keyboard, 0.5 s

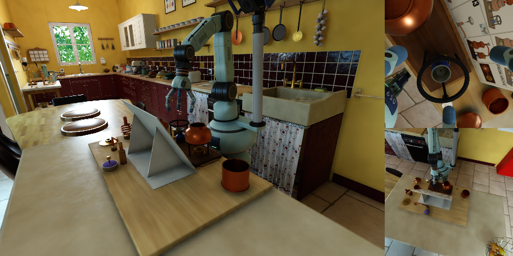R -71 242 952, -13 98 -14, -92 -7 38, 102, tips 0 -59 147, 51 29 147, -51 30 147. Base. Camera 477, -1 34 94, 100 4 0

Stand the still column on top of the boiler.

> a69 f23 w83 k2 e3 l5 x5 thumb 0 3 1 index 1 0 0 middle -1 0 0
